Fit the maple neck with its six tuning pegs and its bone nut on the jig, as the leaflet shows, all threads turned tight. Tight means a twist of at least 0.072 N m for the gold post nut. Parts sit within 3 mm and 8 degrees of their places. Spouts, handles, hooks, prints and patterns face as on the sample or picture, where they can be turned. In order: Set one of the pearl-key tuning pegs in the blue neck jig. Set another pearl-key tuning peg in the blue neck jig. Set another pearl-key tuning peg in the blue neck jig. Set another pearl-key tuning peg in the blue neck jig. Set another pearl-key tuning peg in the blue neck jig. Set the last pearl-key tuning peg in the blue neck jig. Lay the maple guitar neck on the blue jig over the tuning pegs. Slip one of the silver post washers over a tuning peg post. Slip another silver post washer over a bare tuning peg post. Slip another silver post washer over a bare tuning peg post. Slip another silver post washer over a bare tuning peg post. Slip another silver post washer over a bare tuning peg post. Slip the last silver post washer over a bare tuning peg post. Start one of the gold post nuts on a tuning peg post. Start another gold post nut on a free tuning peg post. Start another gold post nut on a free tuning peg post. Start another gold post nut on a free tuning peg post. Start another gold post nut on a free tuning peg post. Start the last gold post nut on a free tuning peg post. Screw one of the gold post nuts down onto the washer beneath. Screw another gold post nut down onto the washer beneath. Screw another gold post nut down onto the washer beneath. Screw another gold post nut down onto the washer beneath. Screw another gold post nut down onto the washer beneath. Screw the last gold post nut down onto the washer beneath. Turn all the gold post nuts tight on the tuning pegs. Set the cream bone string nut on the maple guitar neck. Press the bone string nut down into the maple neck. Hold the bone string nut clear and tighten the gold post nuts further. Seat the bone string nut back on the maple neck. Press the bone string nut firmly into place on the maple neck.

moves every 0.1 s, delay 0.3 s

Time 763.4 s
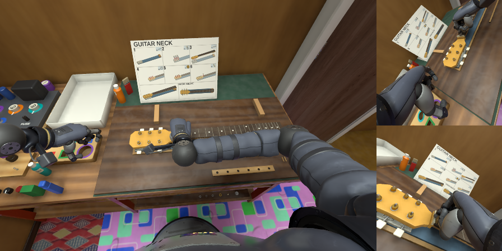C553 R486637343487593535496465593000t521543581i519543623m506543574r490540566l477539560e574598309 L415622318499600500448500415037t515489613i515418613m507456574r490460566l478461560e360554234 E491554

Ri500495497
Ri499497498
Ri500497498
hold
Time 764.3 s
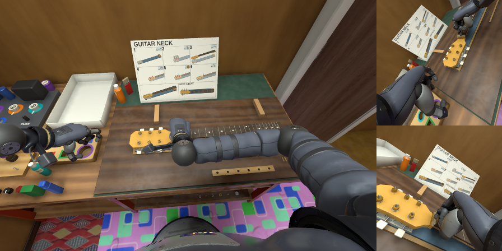C553 R486636342487593534496465594000t521544580i518542622m506543574r490540566l477539560e574598309 L415622318499600500448500415037t515489613i515418613m507456574r490460566l478461560e360554234 E491554

R503509501i498503501
R503507502i498503501
R503505501i498504501
R503503502i498502500
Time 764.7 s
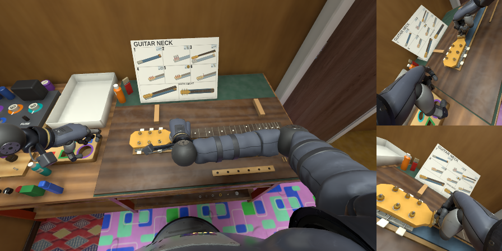C553 R486636342487594533495466594000t521543581i518543623m506543574r490540566l477539560e575598308 L415622318499600500448500415037t515489613i515418613m507456574r490460566l478461560e360554234 E491554

R501500502
R501498501i498505501
R500496500i497506502
R500495500499500500500i499505502
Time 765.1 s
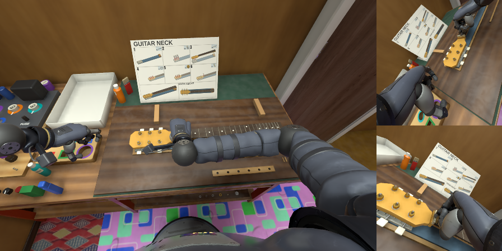C553 R487636341488594532495467594000t521543581i518544623m506543574r490540566l477539560e575598308 L415622318499600500448500415037t515489613i515418613m507456574r490460566l478461560e360554233 E491554

R499494500498500499500i500502501
R499495502493500498500i500499500e496492507
R498497504488500496500e493490509
R498498505485500494500e491490509
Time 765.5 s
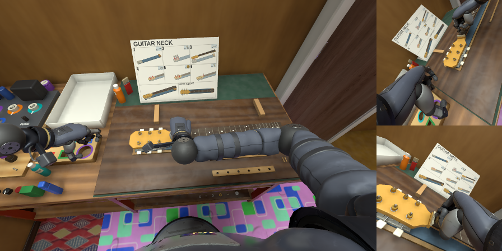C553 R487634341489594531495469595000t521544580i517549625m506543574r490540566l477539560e574597309 L415622318499600500448500415037t515489613i515418613m507456574r490460566l478461560e360554233 E491554

R498498503484500494500e489490509
R498497503486500495500
R499499502489500496500
R499500501494500498500
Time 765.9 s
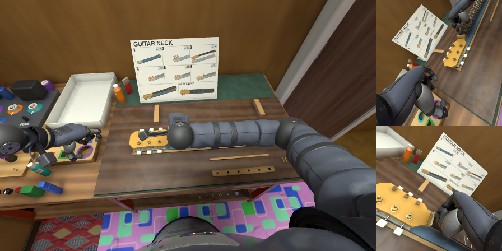C553 R486633342496599511494489599000t521544580i517548624m506543574r490540566l477539560e571593312 L415622318499600500448500415037t515489613i515418613m507456574r490460566l478461560e360554233 E491554

R499501500498500499500
R500501500
hold
R501501500500500500500
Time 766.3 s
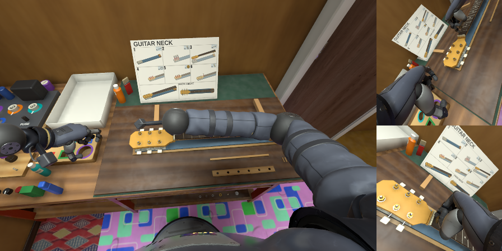C553 R486632342499600500493500600000t521544580i517548624m506543574r490540566l477539560e569591314 L415622318499600500448500415037t515489613i515418613m507456574r490460566l478461560e360554233 E491554

Rt499501505i499506502
Rt498495524i498523504
Rt496473541i498543503l501500500
Rt495449536i499548498
Rt496453518i500535495
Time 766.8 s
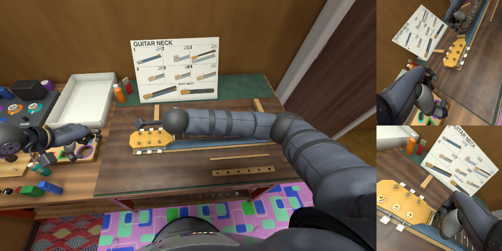C553 R486632342500600500493500600000t520542597i516563628m506543574r490540566l477539560e569591314 L415622318499600500448500415037t515489613i515418613m507456574r490460566l478461560e360554233 E491554

Rt498470501
Rt499488497
hold
Rt500504501i500498501
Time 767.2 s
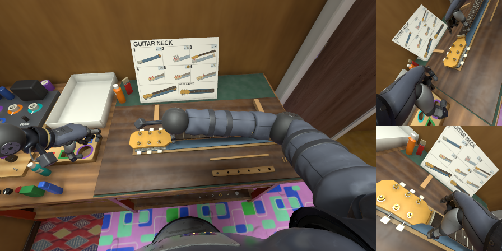C553 R486632342500600500493500600066t515493625i515604624m506543574r490540566l478539560e569591314 L415622318499600500448500415037t515489613i515418613m507456574r490460566l478461560e360554233 E491554

R500503500t500514501i500489502
R500504501t500515501i500489502
R500505501t500511500i500487501
R500505500t500510500i500489500
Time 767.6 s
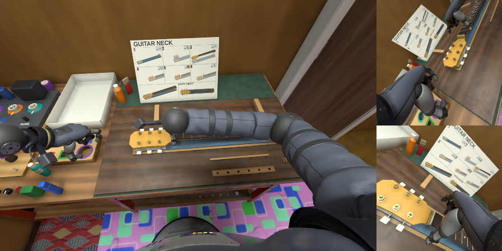C553 R486632342500600500493500600063t515494625i515601625m506543574r490540566l478539560e569592314 L415622318499600500448500415037t515489613i515418613m507456574r490460566l478461560e360554233 E491554

R501506500t500505500i500490500
R501506500t500505500i500498500
R501507500t500503500i500497500
R500507500t500503500
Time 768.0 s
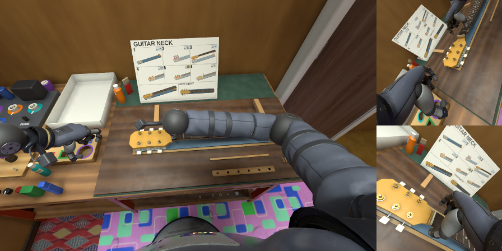C553 R486634343500600500493500600041t515509625i515586626m506543574r490540566l478539560e569592314 L415622318499600500448500415037t515489613i515418613m507456574r490460566l478461560e360554233 E491554

R500506501
R500506501l501500499
R500505500t500502500i500498500m500500498r500500498l501501498
R500505500t500499500i500499500m500500499r500500499l501500500
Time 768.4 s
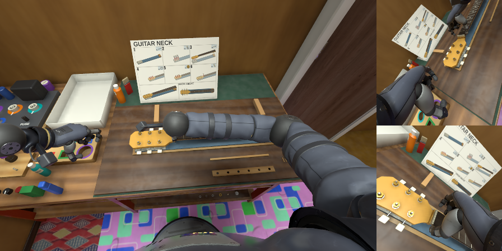C553 R486636343500600500493500600036t515512625i515583626m506543574r490540566l478539560e569593313 L415622318499600500448500415037t515489613i515418613m507456574r490460566l478461560e360554233 E491554

R500504500t500502500i500498500m500500499r500500499l500500499
R500504500t500499500i500500499m500500501r500500501l500500501
hold
R501502499t500499500
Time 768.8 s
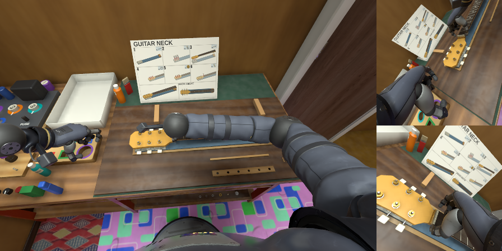C553 R486638343500600500493500600035t515512625i515581626m506543573r490540565l479539559e569594312 L415622318499600500448500415037t515489613i515418613m507456574r490460566l478461560e360554233 E491554

Rt500502500i500497501
Rt500505500i500495501
R500501500i500495500
Rt500504500i500495500
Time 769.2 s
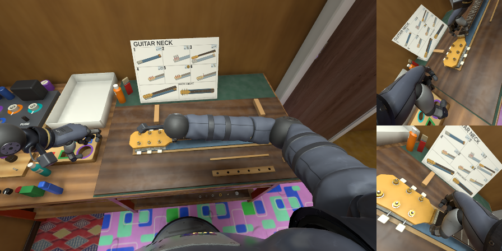C553 R486638343500600500493500600035t515512625i515581625m506543574r490540566l479539560e569594312 L415622318499600500448500415037t515489613i515418613m507456574r490460566l478461560e360554233 E491554

Rt500504500i500494500
Rt500504500
R500501500t500501500
Rt500503499i500497499m500500499r500500499l500500499
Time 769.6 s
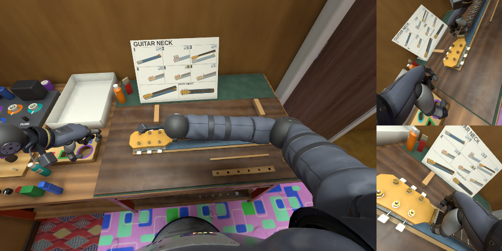C553 R486638343500600500493500600026t515518625i515574626m506543574r490540566l479539560e569594312 L415622318499600500448500415037t515489613i515418613m507456574r490460566l478461560e360554233 E491554

Rm500500498r500500498l500500498
Rt500504499i500496499m500500497
Rr500501498l501501498
hold
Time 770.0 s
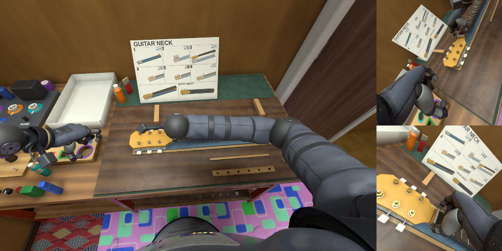C553 R486638343500600500493500600025t515518624i515573625m506543572r490540564l478539558e569594312 L415622318499600500448500415037t515489613i515418613m507456574r490460566l478461560e360554233 E491554

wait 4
R500496500t500506500i500494500m500500499r500500499 L504502501500503500500t501494494i501506494
R502491500t500510499i501490499m500500498r500500498l500500498 L508503503500506500500t502488494i502512495
R511488501t501513498i502487497m500500497r500500497 L516505505500512500500t501489495i501511496
R522486502i502487497m500500497l500500498 L524508508500518500500t501491498i501510499
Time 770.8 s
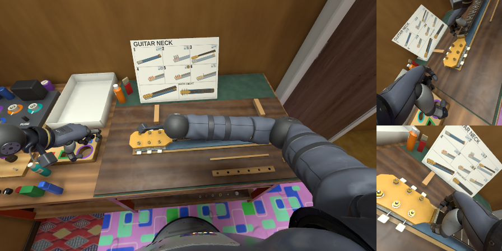C553 R486638343500600500493500600025t515518624i515573625m506543571r490541563l479540557e569594312 L416622318499600500447500415034t516487611i515420612m507456574r490460566l478461560e360554234 E491554

R537485504t501513498i501487497m500500497r500500497l500501498e536486498 L533511511501524500500t501492500e505509535
R551486505m500500497l500501498e549483492 L541512514501530499500t500495500i500503500
R559491506m500500497r500501497l500501498e557482484 L547513516500535499500t499504499i500502499l501500499
R562496505e559482477 L551515517500539499500t499503500i500502500l501500500
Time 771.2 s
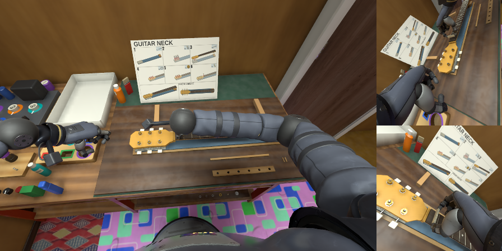C553 R495632343500600500493500600024t515519624i515572625m506543567r490541560l479540554e578590312 L426625321500600500427500431014t517474606i517433608m507456574r490460566l478461560e362558244 E491554

R563499505m500501498l500501498e558479472 L553516518501540499500t500499500
R562500505r499501499 L552516518501540499500
R556501504 L549515516500537500500t501497500
R548501503 L544514515500533500500t501499499i501503499
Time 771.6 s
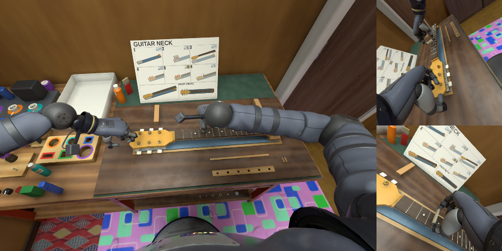C553 R521629345499600500493500600024t515519624i514572625m506544564r490542557l478542552e603582302 L447631328501600500402501480014t516474607i518435608m507456574r490460566l479461559e371565268 E491554

R534501502 L536511512501527499500t501498500i500501500
R520501502 L527509509501521499500t500498499i500502499
R508501501 L517506506500514500500t500499500i500499500
L510504504500509500500
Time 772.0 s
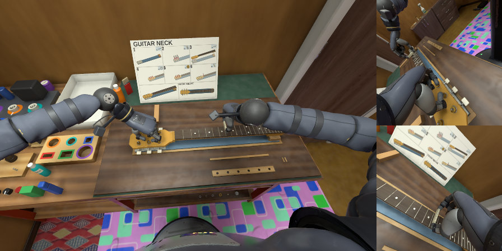C553 R541628346499600500493500600024t515519624i514572625m506544563r490542557l478542551e618574290 L466637334502600499404502529010t518471606i518437607m507456574r490460566l479461559e390573289 E491554

hold
hold
L500501500
hold
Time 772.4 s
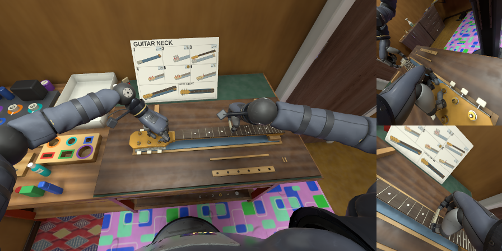C553 R544629347499600500493500600024t515519624i514572625m506544563r490542557l478542551e620573288 L471638336502600499410502543009t518470606i518436607m507456574r490460566l479461559e398575294 E491554

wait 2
L500506500500498500500
L500512500500496500500e498502497
L499515500500496500500e500503499
L499514500t500496500i500504500
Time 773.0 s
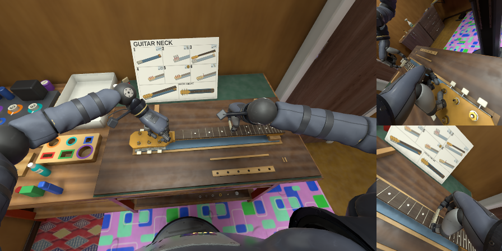C553 R544629347499600500493500600024t515519624i514572625m506544563r490542557l478542551e620573288 L471639336502600499409502542009t518470606i518436607m507456574r490460566l479461559e398576294 E491554

L500510500
Rt499513498i502487498r500501499 L501505500501501500500t500496500i500504500
Lt500500501i501504500
L500501500500501500500t500503500i501504500
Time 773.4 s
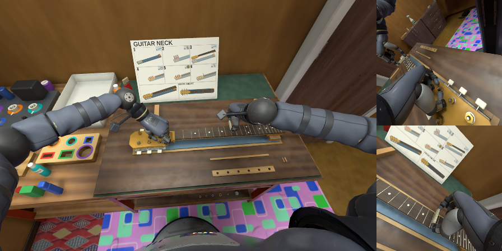C553 R544628347500600500493500600024t515519624i514572625m506544563r490542557l478542551e620573288 L471644336502600499408502539006t518468606i518438607m507456574r490460566l479461559e398577293 E491554

Li500505500
Rt502513498 L500502500t500497498i500503498
Lt501486494i502510493m500500498r500500498l500500498
Lt503479489i504517488m500500497r500500497
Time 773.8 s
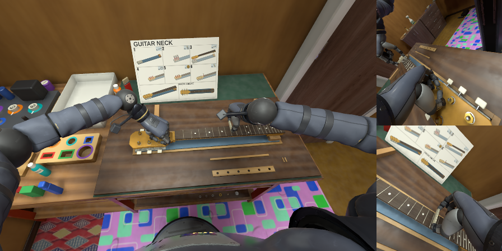C553 R544628347500600500493500600024t513519624i515572626m506544563r490543556l478542551e620573288 L471644336502600499408502540004t518468606i519442608m507456574r490460566l479461559e399577294 E491554

L499501500500504500500t503478487i505519486m500500497r500500497l501500497
L500501500500510500500t503478486i505521485m500500497r500500497
L500501499500516500500m500500497r500500497l501499497
L500502499500520500500t502478486m500500497r500500497
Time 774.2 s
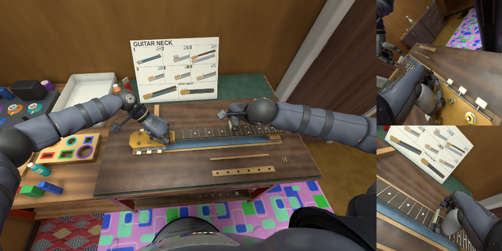C553 R544628347499600500493500600024t514519624i515572626m506544563r490543556l478542551e620573288 L471644336502600499409502540002t518466606i519443607m507456572r490460564l479461558e399577294 E491554

L500502498500521500500m500500497r500500497l500500498
L499502498500522500500m500500497r500499497l500500498
L499502498500523500500e519494512
L498502498500523501500m500500497r500499498l500499498
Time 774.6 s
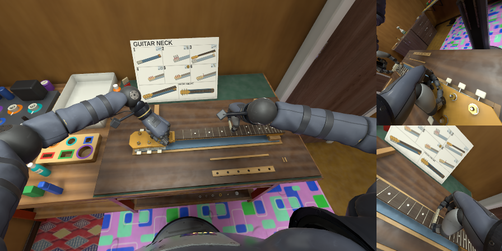C553 R544629347499600500494500600024t514519624i515572626m506544563r490543556l478542551e620573288 L471644336502600499423502564001t520466606i518443608m507456568r490460560l479460554e405578297 E491554

L498502498500523501500
L497502498500522500500
L497502498500518500500i505522483m500499499r499499499l500499499
L497502498500513501500
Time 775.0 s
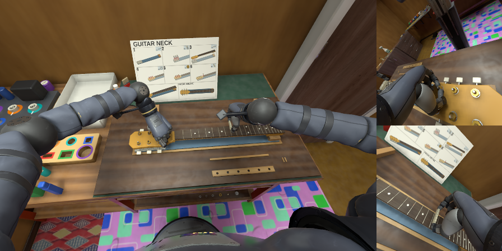C553 R544629347499600500493500600024t514519624i515572626m506544563r490543556l478542551e619573288 L471644336502600499445502583002t521466607i518442609m507456564r490459557l479460552e413576302 E491554

L497502499500508501500
L498502499t498478485i505523482r500499499
L498502499
hold
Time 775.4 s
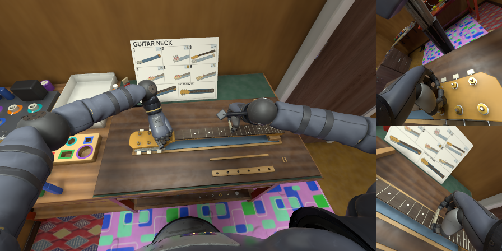C553 R544629347499600500493500600024t514519624i515572626m506544563r490543556l478542551e619573288 L471644335501600498465502594002t521466606i518442609m507455563r490458556l478459551e418575304 E491554

Lt499483490i504518487
L499502499500499500500t499494497i501507496
L499502500500497500500t500501500i500499500
L500502500500496500500t501502500i500498500
Rt503513498 L501500500500497500500t501504500i500496500
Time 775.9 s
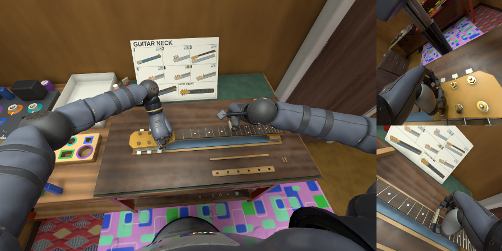C553 R544629347499600500493500600024t514519624i515572626m506544563r490543556l478542551e619573288 L471644335501600498466502594003t520466606i518442609m507455563r490457556l478459551e418575304 E491554

L501495501500498500500t500505501i499496500
L501491502500497500500t498504500i499495499m500501505r500501504l500501504
L500491507500490500500t497501500m500502507r500501503l500501503
L498494513500481500500i500499499m500502508r500502507l501502506
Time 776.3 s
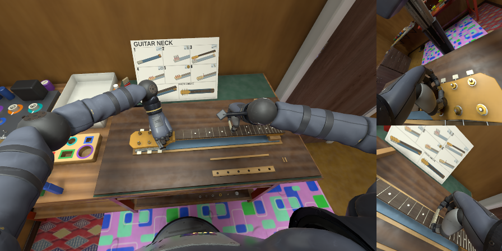C553 R544629347500600500493500600024t515519625i515571626m506544563r490543556l478542551e620573288 L471643336501600498462502592008t521470607i518438609m507455563r490457556l478459551e417575304 E491554

Rt500514497i502488497 L497497520500472500500m499500506r500500504l500500503e489498496
L497501523500467500500t499499500r500500504l500500503e488499496
L497504521500470500500m500499502r500500502l500500502e489501495
L499506516500478499500r500500502
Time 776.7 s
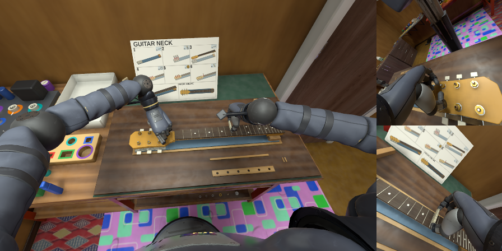C553 R544629347499600500493500600024t516519624i515572626m506544563r490543556l478542551e620573288 L471640342501600498434502575010t518471607i518436608m506457572r490459563l478460557e414574303 E491554

L500509508501488499500m500500501r500500502
R500501499 L500512502501495500500t500496500i501504500r500501502l501501501
L500509500t500495500i501505500
L500504500500501500500i501505500
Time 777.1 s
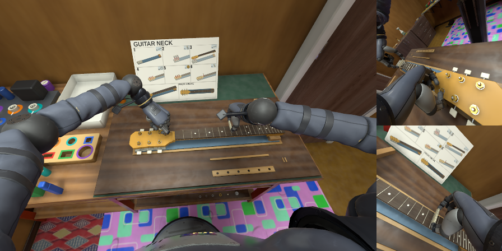C553 R544629347499600500493500600024t515519624i515572626m506544563r490543556l478542551e620573288 L471643348502600499416503554009t518470607i518436608m506457574r490459565l478460558e411576301 E491554

L500502500t500500499i500505500
L501502500500501500500t500503500i500505500
Lt500502500i500501500
Lt501492496i502507496m500500499r500500498l500499499
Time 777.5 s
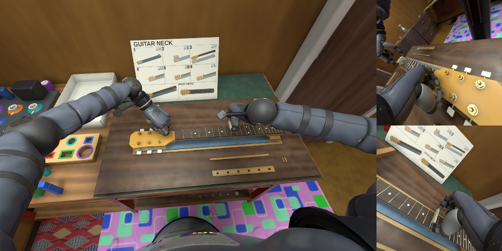C553 R544629347500600500493500600024t515519624i515572626m506544563r490543556l478542551e620573288 L471644348502600499416503554003t518467606i519441608m506457574r490460566l479461559e412577301 E491554

Lt502482491i503514491m500500497r500500497l500500498
L499501500500501500500t503477487i504519486r500500497l501500497
L499501499500505500500m500500497r500500497l501500497
L500501499500510500500t503477486i505521485m500500497r500500497
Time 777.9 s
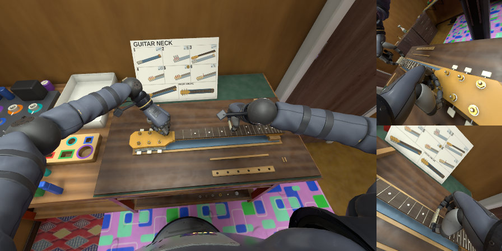C553 R544629347499600500493500600024t515519624i515572626m506544563r490543556l478542551e620573288 L471645348502600499416502555002t518466606i519443608m506457572r490460564l479461558e412577301 E491554

L500501499500516500500m500500497r500500497l500500498
L499502499500521500500m500500497r500500497l500500498
L499502498500523500500
L499502498500524501500i505522484m500500497r500499497l500499498
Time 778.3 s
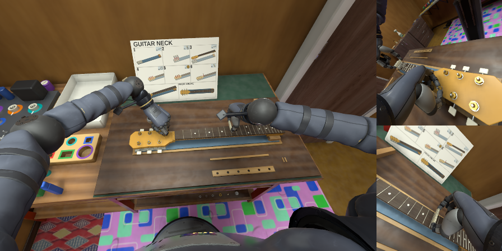C553 R544629346500600500494500600024t515519624i515572626m506544563r490543556l478542551e620573288 L471644348502600499427503569001t519466607i518443608m506457568r490460561l479461555e416577303 E491554

L498502498500524501500
L498502498500523500500m500500497l500499498
L497502498500520500500t500477484i505522483m500499498r499499499l500499499
L497502498500515500500e513496504
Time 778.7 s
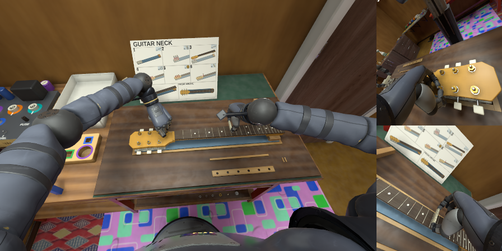C553 R544629346499600500494500600024t515519624i515572626m506544563r490543556l478542551e619573288 L471644348501600498455502589001t521466607i518443609m506457565r490460558l479460552e427576306 E491554

hold
Lm500499499r500498499l500499499
L497502499500501500500
hold
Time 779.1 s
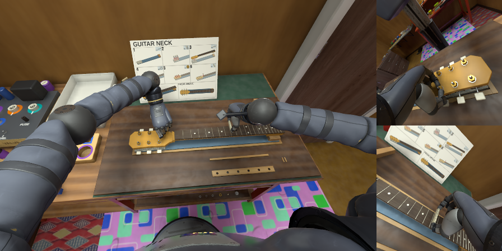C553 R544629346499600500493500600024t515519624i515572626m506544563r490543556l478542551e619573288 L470644347501600498470502595002t521466607i518443609m506456563r490459557l478459551e433574307 E491554

hold
L497502499500499501500t499482489i504518487
L498502499500498501500t499493497i501507497
L498502500500497500500t500501500i500499500
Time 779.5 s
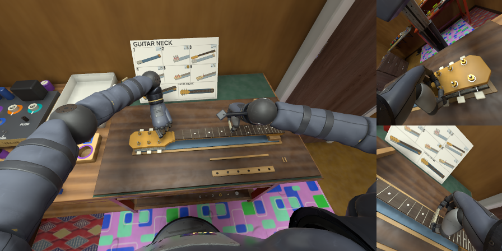C553 R544629346499600500493500600024t515519624i515572626m506544563r490543556l478542551e619573288 L471644347502600498471502596003t521466607i518443609m506455563r490457556l478458551e433574307 E491554

L498501500500496500500t500502500i500498500
L499496499500497500500t500504500i499496500
L500490498500496499500t500505500i499496500
L500490494500486500500t498504500i499495499m500501505r500502503l500502504
